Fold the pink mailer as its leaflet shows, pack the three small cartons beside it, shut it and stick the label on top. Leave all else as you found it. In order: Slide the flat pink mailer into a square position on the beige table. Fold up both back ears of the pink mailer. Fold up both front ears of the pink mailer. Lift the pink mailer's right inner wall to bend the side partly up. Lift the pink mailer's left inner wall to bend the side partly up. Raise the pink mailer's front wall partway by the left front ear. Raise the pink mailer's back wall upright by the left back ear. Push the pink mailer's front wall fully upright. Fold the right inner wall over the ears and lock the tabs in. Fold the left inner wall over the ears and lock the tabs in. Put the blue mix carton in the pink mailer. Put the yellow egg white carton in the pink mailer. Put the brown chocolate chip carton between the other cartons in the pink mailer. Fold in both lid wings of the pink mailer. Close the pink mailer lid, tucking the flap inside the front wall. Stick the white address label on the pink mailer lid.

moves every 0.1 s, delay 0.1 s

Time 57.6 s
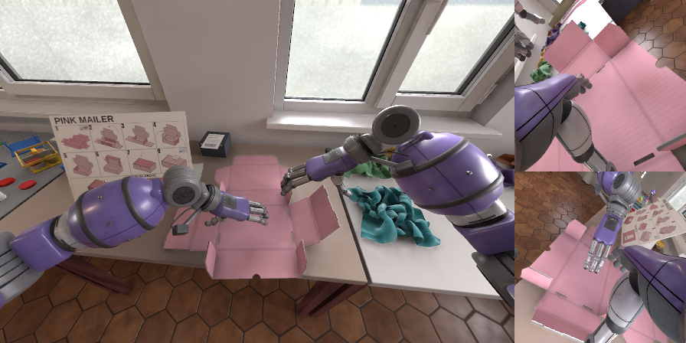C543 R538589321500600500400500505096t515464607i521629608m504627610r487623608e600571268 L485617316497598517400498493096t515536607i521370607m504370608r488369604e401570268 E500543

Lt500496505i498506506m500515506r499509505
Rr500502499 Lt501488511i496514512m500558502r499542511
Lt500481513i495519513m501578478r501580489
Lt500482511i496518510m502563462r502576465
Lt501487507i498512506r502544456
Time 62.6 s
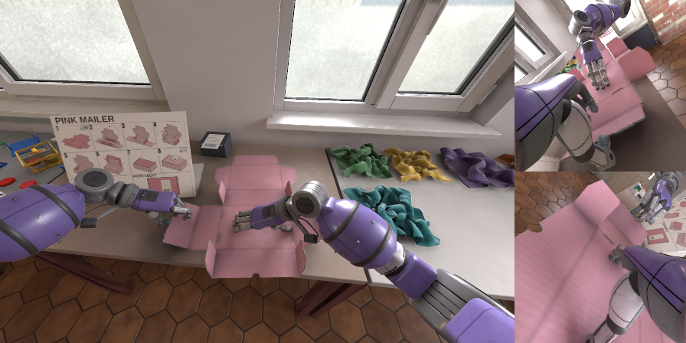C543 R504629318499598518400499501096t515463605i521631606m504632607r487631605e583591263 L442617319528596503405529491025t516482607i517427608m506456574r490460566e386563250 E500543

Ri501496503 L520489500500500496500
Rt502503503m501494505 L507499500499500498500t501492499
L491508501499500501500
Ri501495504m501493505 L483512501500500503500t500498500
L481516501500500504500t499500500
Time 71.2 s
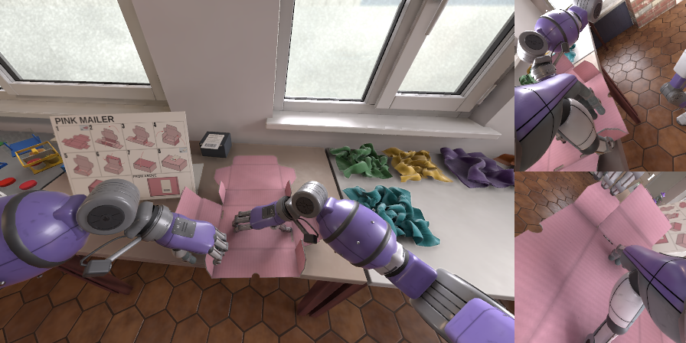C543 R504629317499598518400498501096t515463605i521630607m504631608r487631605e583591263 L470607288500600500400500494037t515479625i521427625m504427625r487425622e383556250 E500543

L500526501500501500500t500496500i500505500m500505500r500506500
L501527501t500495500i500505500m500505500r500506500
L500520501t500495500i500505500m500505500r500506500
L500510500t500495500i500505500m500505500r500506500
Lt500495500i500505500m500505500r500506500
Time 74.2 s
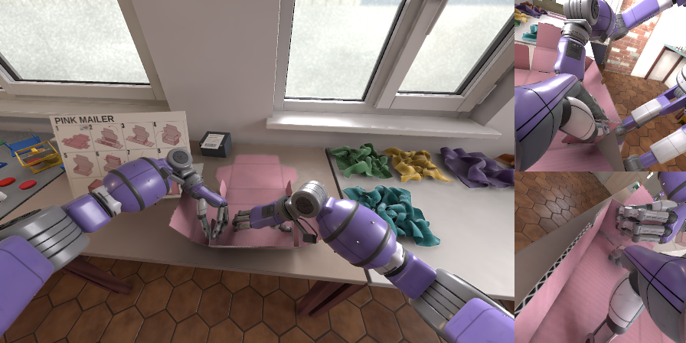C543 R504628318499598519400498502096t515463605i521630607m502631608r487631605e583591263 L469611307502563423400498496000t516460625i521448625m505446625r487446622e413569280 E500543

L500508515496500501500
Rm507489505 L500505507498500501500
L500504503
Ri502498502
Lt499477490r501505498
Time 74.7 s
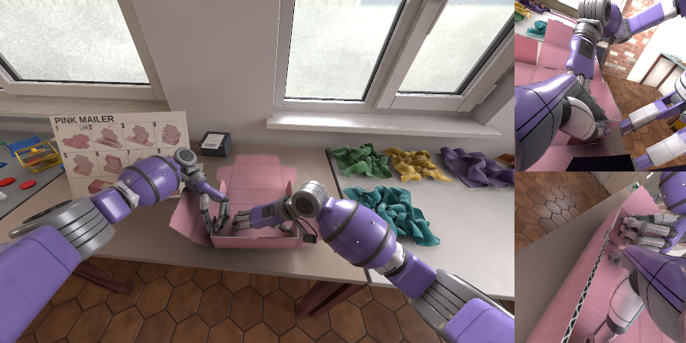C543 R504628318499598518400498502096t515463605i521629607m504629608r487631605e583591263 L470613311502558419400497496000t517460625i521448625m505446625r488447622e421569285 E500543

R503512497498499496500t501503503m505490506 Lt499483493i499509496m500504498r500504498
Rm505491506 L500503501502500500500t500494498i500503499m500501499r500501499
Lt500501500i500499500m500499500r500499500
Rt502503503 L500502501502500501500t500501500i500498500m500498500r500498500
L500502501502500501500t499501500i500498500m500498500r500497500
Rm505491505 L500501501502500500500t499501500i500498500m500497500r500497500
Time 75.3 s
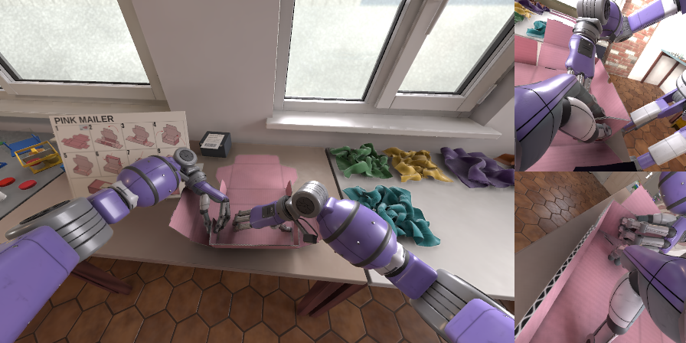C543 R504628318499598518400498503096t515463605i521630607m504629608r487631605e583591263 L470613311501560420400497497002t518463625i521446625m505445625r487445622e421569284 E500543

L500498501503500500500t499505499i500494500m500494500r500494500
Rm504492505 L499486499510500500500t499510499i500489500m500489500r500491500
Ri501498501 L499473497518500500500t498514499i500485500m500486500r500490500e464484486
L500469498522499500500t499515500i500485500m500486501r500486500
L500471503523499500500t499510500
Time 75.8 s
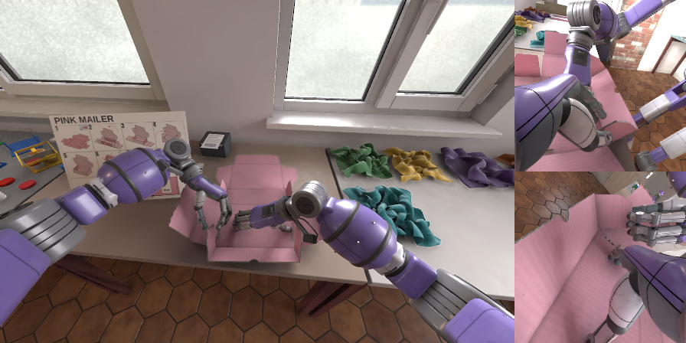C543 R504628318499598518400498503096t515463605i522630607m504630608r487631605e583591263 L469606310501575434400497496027t516474624i521432625m504431625r487434622e412566281 E500543

L499480518523500500500r500493500
Rt502503503m504493505 L499489533522500500500
L499494540522500500500
L499495541523500500500
L499499541520500500500e505493507
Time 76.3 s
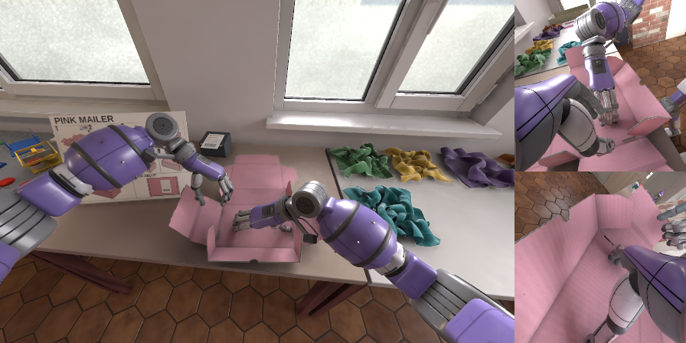C543 R504628318499598518400498502096t515463606i522629607m504630608r487631605e583591263 L469598326500596471400499495041t515481624i521425625m504425626r487425622e405559280 E500543

Rt503503502i500499501 L499503542517500500500
L499508543515500501500
Rm504493504 L499510541513500501500
L499507526508500500500
hold
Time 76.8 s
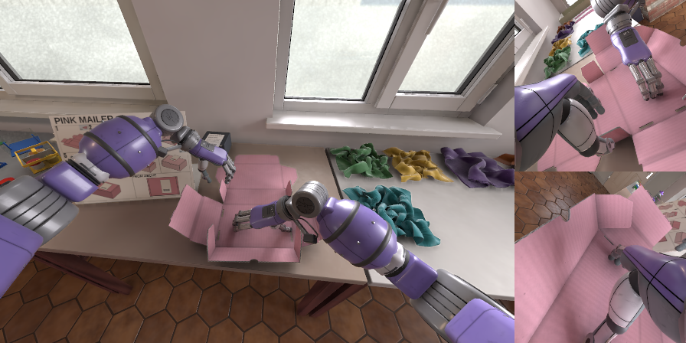C543 R504628318499598518400498502096t515463605i521630607m504630608r487631605e583591263 L468601349500600500400500495042t515482624i521425625m504425626r487425622e413557286 E500543

hold
Rm504494505 L500501500
L500503501t500497500i500503500m500503500r500503500
L501511502500501500500t500495500i500505500m500506500r500505500
Rt502502502 L501520503i500505500r500505500
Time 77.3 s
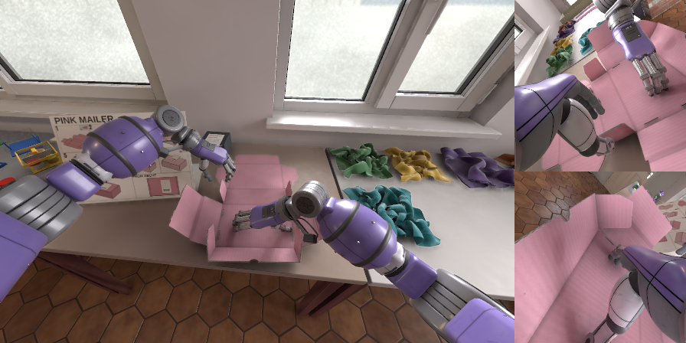C543 R504628318499598518400498502096t515464605i521630607m504630608r487631605e583591263 L468602349500600500400500495039t515480624i521426625m504426626r487426622e413557286 E500543

Rm504494504 L501524504500502500500t500496500i500505500m500506500r500505500
L500523505t500497500i500505500m500506500r500505500
L500515503500501500500t500497500i500505500m499506500r500505500
Lt500497500i500505500m499506500r500505500
Lt500496500i500505500m500506500r500505500
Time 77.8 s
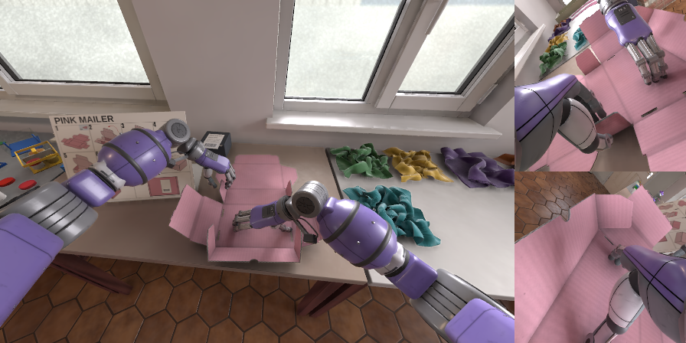C543 R504628318499598518400498502096t515463605i521630607m504630608r487631605e583591263 L469612351500600500400500497024t515475624i521435625m504436626r487434622e416561286 E500543

Lt500496500i500505500m500506499r500505500
Rt502502501m504495504 Lt500496500i500505500m500506499r500505500
Lt500496500i500505500m500506500r500505500
Rt502501501 Lt500496500i500505500r500505500
Lt499496500i500506500m500505500r500505500
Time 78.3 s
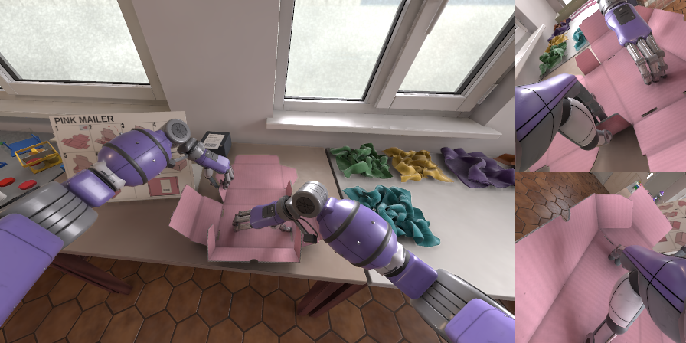C543 R504628318499598518400498502096t515463605i521630607m504630608r487631605e583591263 L469612351500600500400500497009t516468624i521443626m504446626r487443622e416561286 E500543

Lt499496500i500506500r500506500
L500501500501500500500t500495500i500505500
L500499496507500500500t500495500
Ri500498501 L500497491514500500500t501493498i500505498m500503499r500505500e472502480
L499496487518500500500t502485494i499509496m501506497
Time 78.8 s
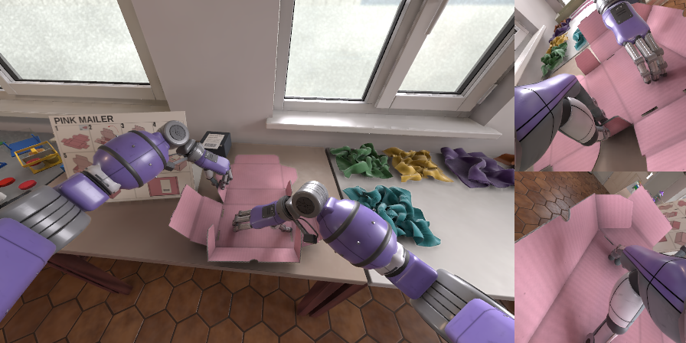C543 R504628317498598518400498502096t515463605i521630607m504630608r487631605e583591263 L469611350500600508400500497001t514464625i521449626m504448626r487448622e414562284 E500543

Rm504496504 L500497485518500499500t503478491i499513494m501508496r501505498
R502512498 L500497484518500499500i499511495r501506497
Rt503501501 L500498483519500499500t503478491i499512495m501508496
L500499483519500499500r501505498
Rm500495504 L501500483518500500500m500508496
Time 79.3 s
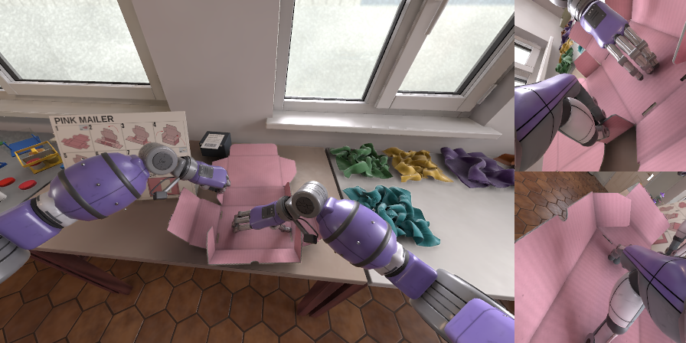C543 R504628317498598518400498501096t514463605i522629607m508631608r487631605e583591263 L468610343500591542400501497000t514463624i521450625m505450625r487451622e399564270 E500543

Rt503500501 L501503483517500500500
L501505483516500499500
Rm498495504 L501507482512500499500
Rt503500500 L500509482507500500500
Ri499499501m497495504 L500512482502500500500
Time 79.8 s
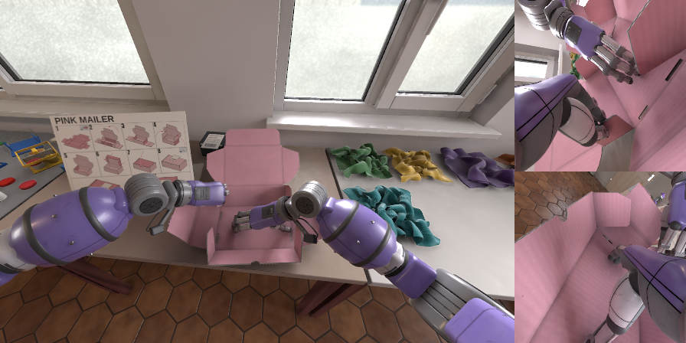C543 R504628317498598518400498501096t514463605i521629607m507631608r487631605e583591263 L469610335500575566400502498000t514463624i520451625m503450625r487451622e391566257 E500543

Rt504500500 L500514483
Rm496495504 L500517485497500500500t507477491m501506497
L500519487494500500500
L499521489493499500500
Ri501500500m496495503 L498522492493499500500
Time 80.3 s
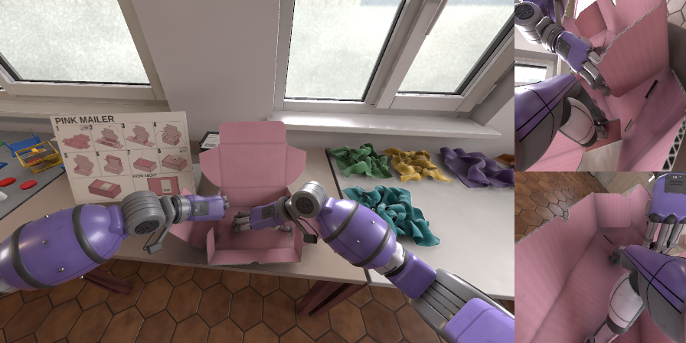C543 R504629317498598518400498500096t514463605i520629607m505630608r487631605e583591263 L470614328501575566400503499000t512464624i520451625m503451625r487451622e388567252 E500543

L498518497
Rt505500500m496495504
Ri502499501 L498509503497499501500t509477491
hold
hold
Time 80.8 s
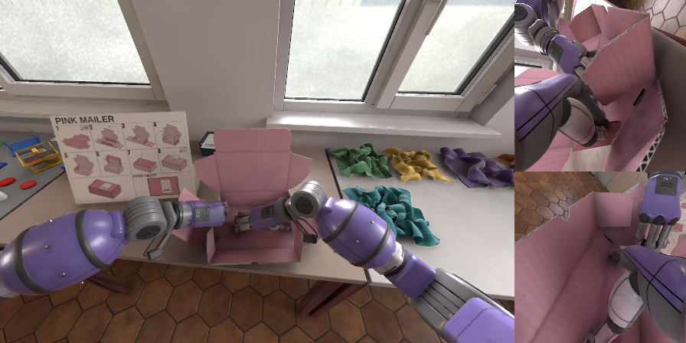C543 R504629317499598518400499500096t514463605i520630606m502631608r487631605e583591263 L470617325501578563400502499000t513464624i520451625m503451625r487451622e389568251 E500543

R501496501t505500500m501494504 Lt509473488i499512494m501506497r502506497
R499480499499500497500 Lt510468484i499516492m501508496
R498467489500499499500t501500500m502495503 Lt510467484
R499463475500500501500t497500501m502503498 Li500518491
R500469463500500501500i499501500m501504497 Lr501504498
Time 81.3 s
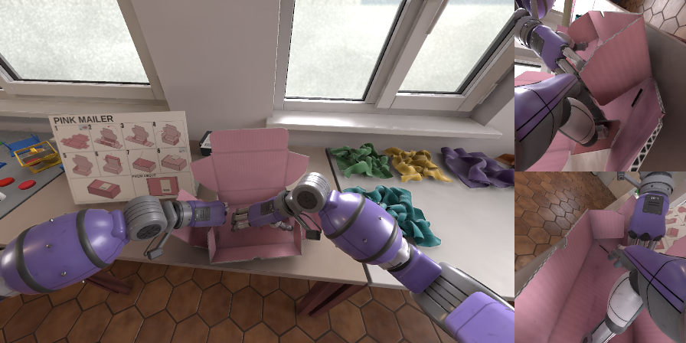C543 R504619313500598518400500500096t518463605i522629608m503625612r487631605e584589265 L470618325501578563400502499000t514462624i520450625m503451624r488452621e389568250 E500543

R500480457500500501500m501504497
R500491453501500500500
R501501450502500500500m500501499
R502511450503500500500
R501520453504499500500
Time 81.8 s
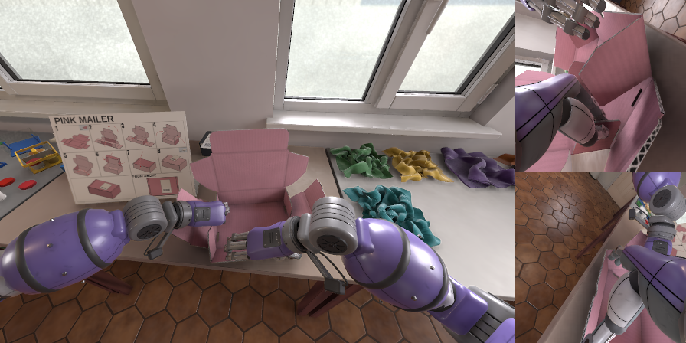C543 R504613286499598521400499500096t515463606i521630607m504630608r487631605e593591252 L470618325501578563400502499000t514463624i520450625m502451624r488452621e389568251 E500543

R500529463504499500500
R500534477503500500500
R500528497504500500500
R500514515505500500500
R500499519504500500500
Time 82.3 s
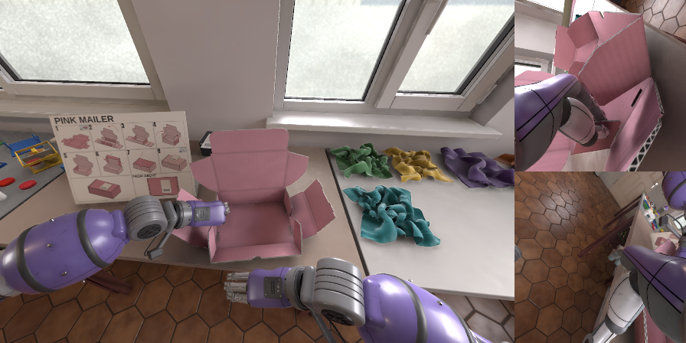C543 R504626277499596528400499500096t515463606i521630607m504630608r487631605e596593239 L470618325501578563400502499000t514463624i520450625m502451624r488452621e389568251 E500543

R499488514
R499484512
R499485514
R499487516
R500489517
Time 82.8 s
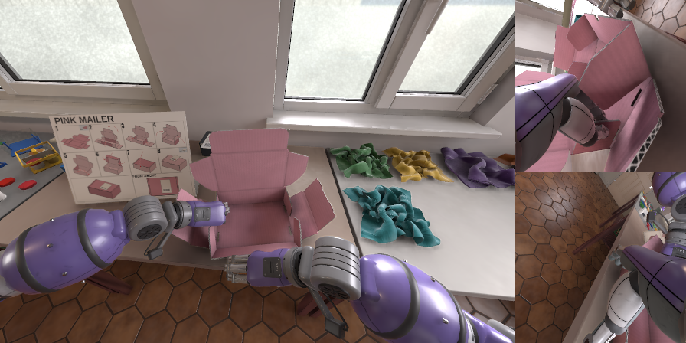C543 R504620285499595531400499499096t515463606i521630607m504630608r488631605e595592245 L470618325501578563400502499000t514463624i520450625m502451624r488452621e389568251 E500543

R500492518
R499495516
R499503509498500500500r498501499
R500510504495500500500r497501499
R500509507489501500500 Lt510468484r500503498
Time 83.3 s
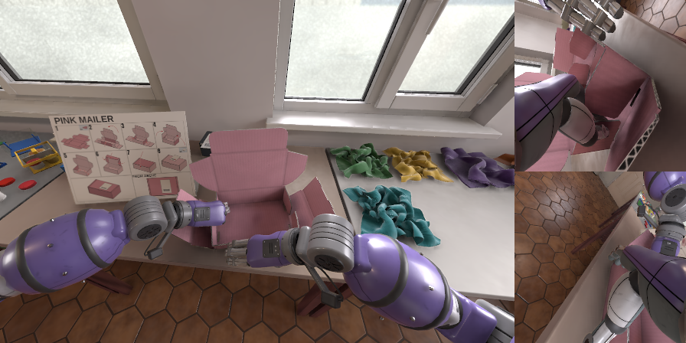C543 R504619292499596528400499499096t515463606i521630607m504630608r489631604e593591251 L470618325500578563400502498000t514463624i520450625m503451624r488452621e389568251 E500543

R500503512485501500500r497500500 L499505500500499500500
R500501510489501499500 L499506499506499500500
Rr496498501 L499506498513500500500
L499506497516500500500
L500506497517500500500
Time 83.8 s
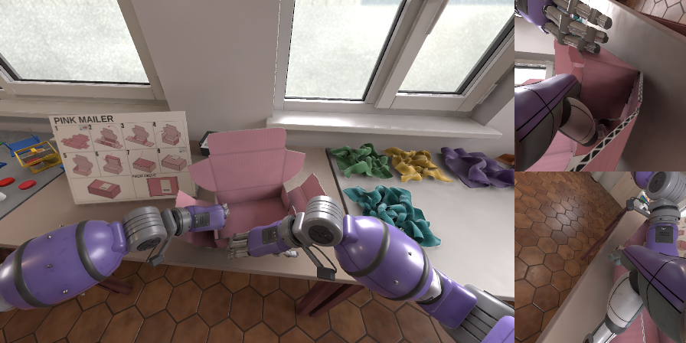C543 R504620295499599514400499499096t515463606i521630607m504630608r487631604e590590256 L469619325500566575400502499000t514462623i520450625m502451625r488452621e389572245 E500543

Rr497499501 L501505497518500500500
R500500499 L500506497518500501500
R500498492497501500500r498500501 L499508497512499501500t504469485m503509495
R500496484494501500500
R500494481493500499500
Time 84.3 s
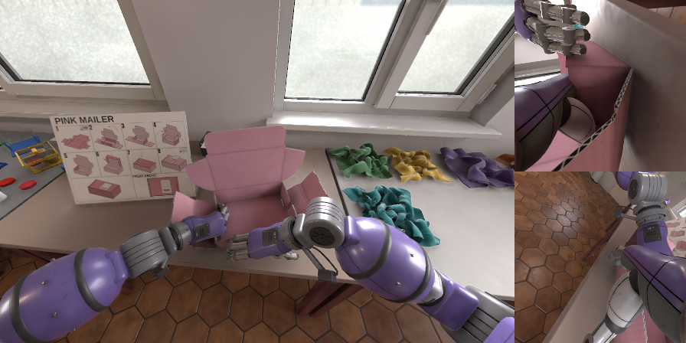C543 R504619293499599511400499500096t515463606i521630607m504630608r486630605e591590256 L470617325500551586400503499000t515462623i521449625m505451625r488452621e391578237 E500543

R501494481493500499500r501500500
R500497488495500500500r502500500
R500499496
R500500500
hold
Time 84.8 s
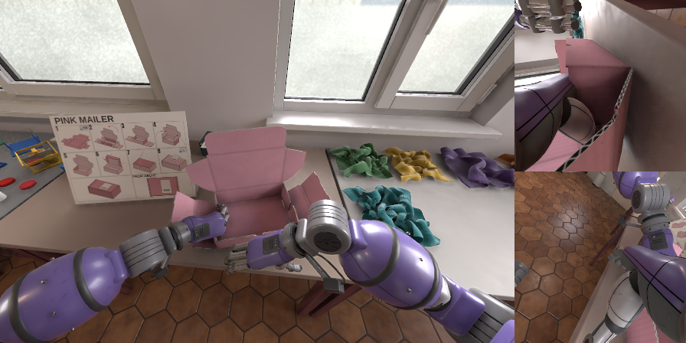C543 R504617286499600503400499499096t515463606i521630607m504630608r487630605e591590255 L470617325500552586400503499000t515462624i521450625m507451625r488451621e390577237 E500543

hold
Rt500502502i500497503m500499501
Rt500509508i500490509m500493506r500497503
Rt501516513i500485512m500487511r500491508
Rt499520513i500481512m500485512r500481514
Rt501516509i500488507m500484511r500485511
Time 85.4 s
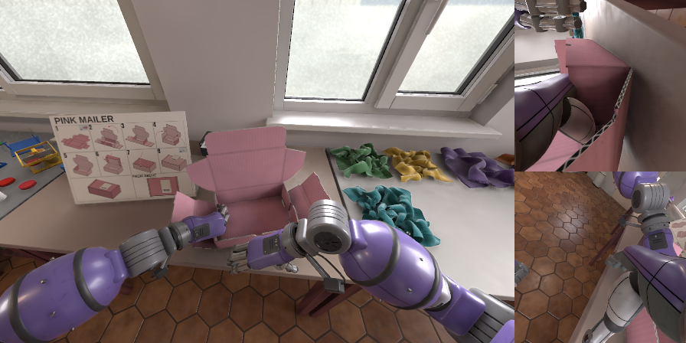C543 R504617285499600503400499499096t516475617i521619618m504621616r487625610e591590255 L470617325500552586400503499000t515462624i521450625m507451625r488451621e390577237 E500543

Rt500510505i500490505m500489507
Rt500504502m500492504r500492504
hold
hold
R512485512496497501500t500505501i500495501m500494500r500493501 L498512501507500502500
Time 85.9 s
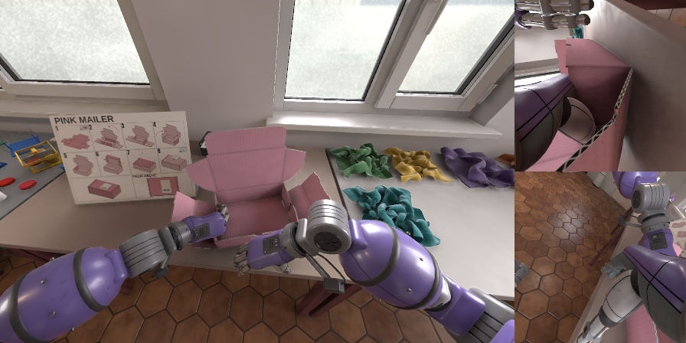C543 R504617285499600503400499499096t515488623i521606624m504606625r487607621e591590255 L470617325500552586400503499000t515462624i521450625m507451625r488451621e390577237 E500543

R525470523492494503500t500511501i500490501m500489500r500488500 L498512500508500502500
R532463528490493504500t500515501i500487501m500489500r500488500 L498512500508500502500
R532463528491493504500t499513500i500488500m500488500r500489500 L499513501509500502500
R533466528494494504500t499512500i500489500m500488500r500488500
R534471527497496505500t500512500i500489500m500488500r500488500 L498514501509499502500
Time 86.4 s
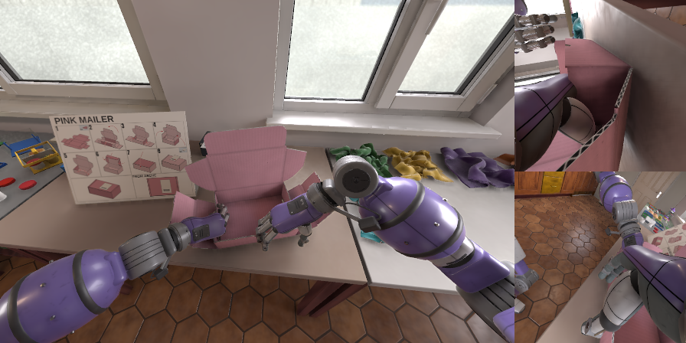C543 R519599298493599489401492488068t515506624i521588626m504589626r487589622e598578264 L470617325500549587400502499000t515462624i521450625m507451625r488452621e390578236 E500543

R538475529501498507500t500506500i500495500m500490500r500490500
R541478529505500508500t500505500i500496500m500495500r500495500
R542481529506501508500m500499500
R542484529506503508500t501513499i500492499m500497499r500499500
R543493527503507509500t500501500i500499500m500499500
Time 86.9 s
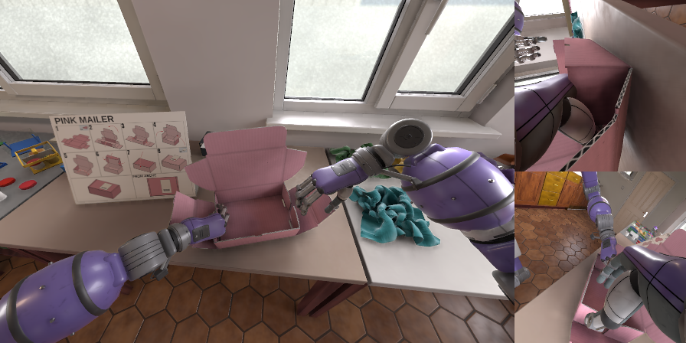C543 R539588312480598495403479487051t515514624i521580626m504580626r487580622e604572263 L470616324500549587400502499000t515462624i521450625m507451625r488452621e391578236 E500543

R546501525501511511500t501509499i500494499m500495499
R547505524500513512500t500495500i500502500m500500501
R546507525500514512500m500501500
R543514525500512512500
R538524524501510512500
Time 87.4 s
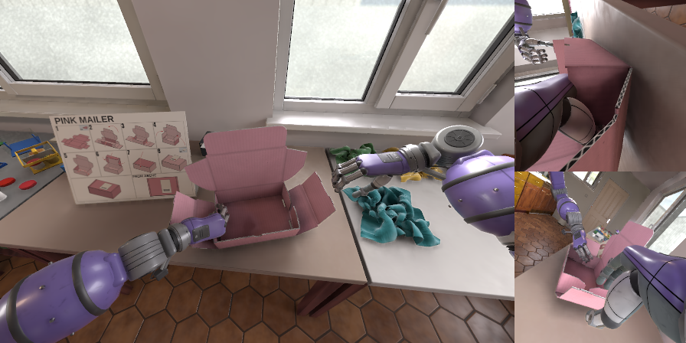C543 R563589326458591503409458507047t515517624i521578625m504579625r487579622e609571256 L470616324500549587400502499000t515462624i521450625m507451625r488452621e390578236 E500543

R526536519501507510500
R515542512501504508500
R505528506
R500510502
hold
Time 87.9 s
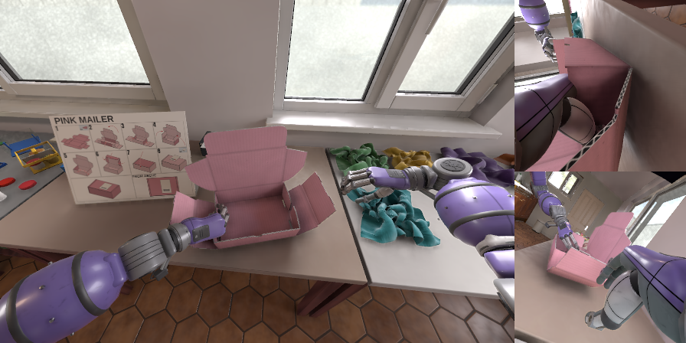C543 R573604333445583509418445514049t515515624i521579625m504579625r487579622e603576259 L470616324500549587400501499000t515462624i521450625m507451625r488451621e390578236 E500543

hold
hold
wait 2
R500500502
hold
hold
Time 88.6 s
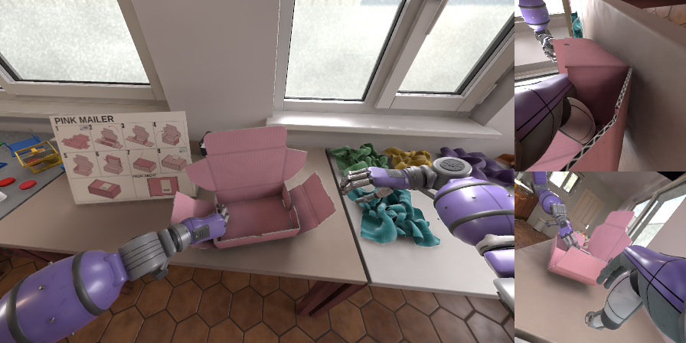C543 R573604333446584509417445514049t515515624i521579625m504579625r487579622e603576259 L470616324500549587400502499000t515462624i521450625m507451625r488451621e391578236 E500543

hold
R497507500500501501500 L499514503506500501500
R495513499500501502500 L499513503503500501500
R494515498500500503500 L499512503502500501500
R495514498500500503500 L499510503502499501500
R495515497 L500509502502499501500
